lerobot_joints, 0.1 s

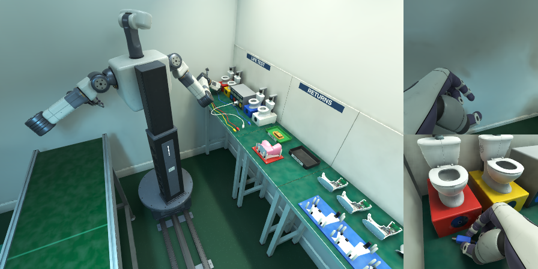R joints -24 29 42 98 -11 -83 125, 223 -735 16, 34 -46 -82, -80 -60 1, 1, tips 16 35 124, 16 58 125, 7 44 68, -10 40 60, -21 40 55. L joints -9 69 -12 131 67 -39 40, 400 202 125, -10 -57 -82, -98 17 0, 12, tips 15 -28 124, 15 -65 125, 6 -44 74, -10 -40 66, -22 -39 59. Torso joints 723. Base. Camera -1088 403 894, 63 -46 -63, -60 -80 -2
{"right_j1.pos": -24.3, "right_j2.pos": 28.5, "right_j3.pos": 41.6, "right_j4.pos": 98.4, "right_j5.pos": -10.8, "right_j6.pos": -82.8, "right_j7.pos": 125.2, "right_grip.pos": 1, "right_thumb_x.pos": 16.1, "right_thumb_y.pos": 35.3, "right_thumb_z.pos": 124.4, "right_index_x.pos": 16.0, "right_index_y.pos": 58.3, "right_index_z.pos": 125.3, "right_middle_x.pos": 6.6, "right_middle_y.pos": 43.6, "right_middle_z.pos": 68.2, "right_ring_x.pos": -9.7, "right_ring_y.pos": 40.3, "right_ring_z.pos": 60.2, "right_little_x.pos": -20.8, "right_little_y.pos": 39.6, "right_little_z.pos": 54.6, "left_j1.pos": -9.5, "left_j2.pos": 69.3, "left_j3.pos": -11.8, "left_j4.pos": 130.7, "left_j5.pos": 67.3, "left_j6.pos": -39.1, "left_j7.pos": 40.5, "left_grip.pos": 12, "left_thumb_x.pos": 14.8, "left_thumb_y.pos": -28.0, "left_thumb_z.pos": 124.4, "left_index_x.pos": 15.2, "left_index_y.pos": -65.2, "left_index_z.pos": 125.4, "left_middle_x.pos": 6.2, "left_middle_y.pos": -43.8, "left_middle_z.pos": 74.5, "left_ring_x.pos": -9.7, "left_ring_y.pos": -40.3, "left_ring_z.pos": 66.1, "left_little_x.pos": -21.6, "left_little_y.pos": -38.9, "left_little_z.pos": 59.4, "t1.pos": 723.1, "forward.pos": 0.0, "left.pos": 0.0, "turn_left.pos": 0.0}

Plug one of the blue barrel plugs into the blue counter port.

{"right_j1.pos": -24.0, "right_j2.pos": 27.3, "right_j3.pos": 43.0, "right_j4.pos": 103.2, "right_j5.pos": -11.4, "right_j6.pos": -88.3, "right_j7.pos": 125.3, "right_grip.pos": 0, "right_thumb_x.pos": 16.4, "right_thumb_y.pos": 46.4, "right_thumb_z.pos": 120.3, "right_index_x.pos": 18.2, "right_index_y.pos": 46.4, "right_index_z.pos": 121.4, "right_middle_x.pos": 6.6, "right_middle_y.pos": 43.6, "right_middle_z.pos": 65.2, "right_ring_x.pos": -9.7, "right_ring_y.pos": 41.3, "right_ring_z.pos": 57.2, "right_little_x.pos": -20.8, "right_little_y.pos": 39.6, "right_little_z.pos": 52.6, "left_j1.pos": -9.6, "left_j2.pos": 69.4, "left_j3.pos": -11.7, "left_j4.pos": 130.7, "left_j5.pos": 67.4, "left_j6.pos": -39.0, "left_j7.pos": 40.4, "left_grip.pos": 12, "left_thumb_x.pos": 14.8, "left_thumb_y.pos": -28.0, "left_thumb_z.pos": 124.4, "left_index_x.pos": 14.4, "left_index_y.pos": -66.2, "left_index_z.pos": 125.1, "left_middle_x.pos": 6.1, "left_middle_y.pos": -43.7, "left_middle_z.pos": 74.6, "left_ring_x.pos": -9.7, "left_ring_y.pos": -40.5, "left_ring_z.pos": 66.6, "left_little_x.pos": -21.0, "left_little_y.pos": -39.0, "left_little_z.pos": 59.7, "t1.pos": 723.1, "forward.pos": -0.2, "left.pos": 0.0, "turn_left.pos": 0.0}
